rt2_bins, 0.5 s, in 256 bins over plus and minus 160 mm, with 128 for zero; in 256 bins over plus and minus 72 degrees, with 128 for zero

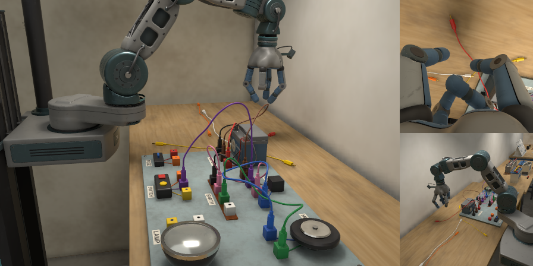R 633 13 1000, -2 -1 -100, -48 -87 2, 10, tips 0 -52 157, 22 0 157, 0 -23 109, -22 0 158. Base. Camera 250 -1026 1247, 16 93 -32, 99 -17 1

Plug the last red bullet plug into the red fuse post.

0 153 156 78 121 132 84 239 128 128 128 128 128 128 128 128 128 128 128 128 128 128 128
